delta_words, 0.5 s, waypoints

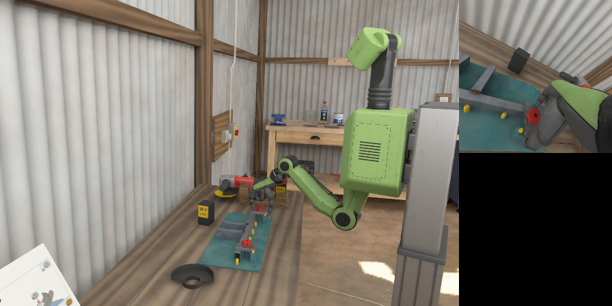R 143 534 1436, 0 100 0, -84 0 54, 44, tips 15 6 124, 16 85 126, 6 44 74, -10 40 66. Base. Camera 1405, 0 21 98, 100 -2 0

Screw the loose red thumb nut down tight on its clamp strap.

R left 4 up 1 away 4 tipaway 0 open 1i500503499m500500500r500500499 B500500500
